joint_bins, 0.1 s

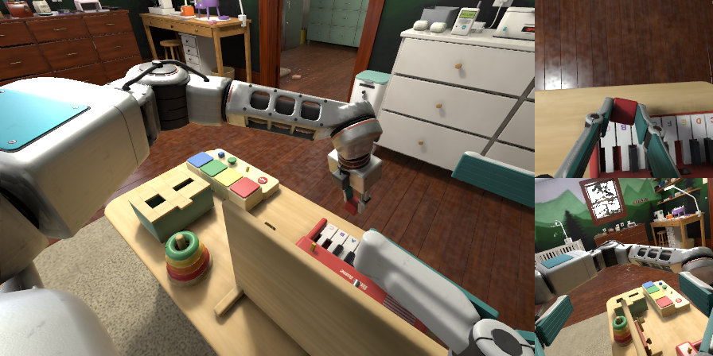R joints 94 27 -36 143 -131 63 4, 504 52 965, 18 98 -7, 98 -19 -8, 144. L joints 135 32 -99 90 -128 79 25, 815 167 642, 36 -9 -93, -26 -97 -1, 33. Torso joints 35. Camera 333 55 1089, 58 50 -64, 66 -76 0

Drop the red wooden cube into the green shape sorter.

128 128 128 128 128 128 128 255 131 140 128 140 128 131 129 45 128
